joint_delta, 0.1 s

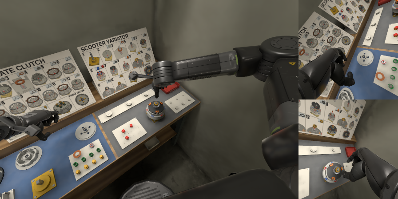R joints 93 41 -106 113 49 -80 99, 481 -170 198, 0 0 -100, 95 -32 0, 20, tips 15 22 124, 15 71 126, 6 44 75, -10 40 66, -21 39 59. L joints 34 72 -46 119 56 -54 26, 423 300 162, 0 0 -100, -94 33 0, 26, tips 16 -18 106, 16 -75 107, 6 -43 74, -10 -40 66, -22 -39 60. Torso joints 379. Base. Head -15 50. Camera 66 -19 667, 62 -17 -77, -26 -97 0

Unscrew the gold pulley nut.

R479468508478505437585501t500501500i500500500m500500500r500500500l500500500 L500500500500500500500501t500500500i500500500m500500500r500500500l501500499 B500500500 E500500
